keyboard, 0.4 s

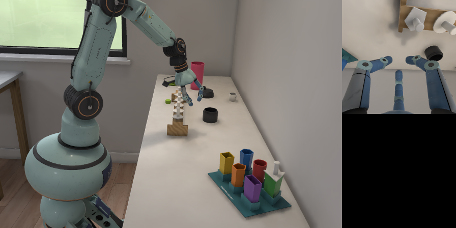R 112 494 1380, 36 93 3, 43 -19 88, 35, tips 0 -26 147, 22 13 146, -22 12 146. Base. Camera 673, 1 38 93, 100 -3 0

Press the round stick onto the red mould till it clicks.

> a40 f6 w82 q5 l2
